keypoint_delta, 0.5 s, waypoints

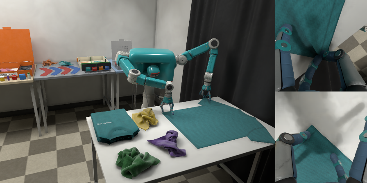R 267 788 1498, 0 100 -1, 93 0 37, 60, tips 0 -37 123, 96 0 108, 0 37 123, -96 0 108. L 672 783 1780, -1 100 0, -93 -1 -36, 0, tips 0 6 121, 75 0 122, 0 -6 120, -76 0 122. Base. Camera 1615, 1 39 92, 100 -3 0

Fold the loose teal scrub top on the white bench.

R502505500496499498504499501t500500500i500500500m500500500r500500500 L500500500t500482487i500500500m500526478r501500501
